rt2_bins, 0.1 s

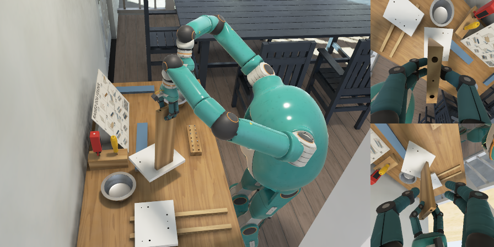R 429 -105 466, 9 36 -93, -91 41 7, 50, tips 0 -34 145, 12 33 146, -12 33 146. L 502 -6 430, 10 1 -99, 55 -83 5, 11, tips 0 13 145, 12 -15 146, -12 -15 146. Base. Camera 568 958 1283, -11 -72 -68, -99 12 4

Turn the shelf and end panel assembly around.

0 128 128 128 128 128 128 153 128 128 128 128 128 128 128 128 128 131 123 121 130 125 106 254 128 128 128 128 128 128 128 128 128 128 128 128
